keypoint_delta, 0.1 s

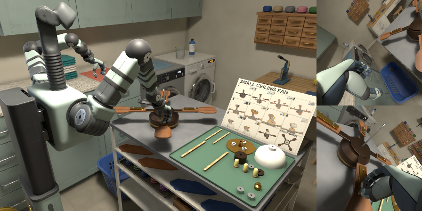R 19 592 1097, -1 100 -1, 60 1 80, 20, tips 12 23 104, 18 54 105, 3 55 105, -10 49 103. L -362 430 1392, 0 100 0, -60 0 -80, 48, tips 13 -9 104, 17 -70 106, 4 -70 105, -10 -71 103. Base. Camera 712, -1 42 91, 100 1 0

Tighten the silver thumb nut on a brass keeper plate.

R501499499502499523499499482t500508498i499494498m500498500r500501500 L500500500497500496503500503t500500500i501500499m500499501r500500500 B500500500
